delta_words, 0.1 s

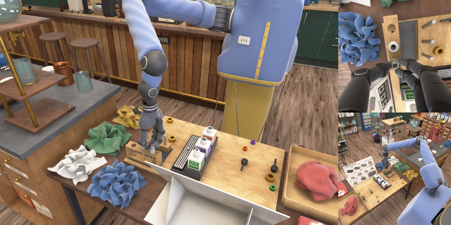R -81 664 747, -1 100 -1, 61 1 79, 11, tips 0 -18 177, 15 18 178, -15 12 179. Base. Camera 803, -1 56 83, 100 1 0

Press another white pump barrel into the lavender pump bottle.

R right 0 close 11t500509497i500495498m500495497 B500500500
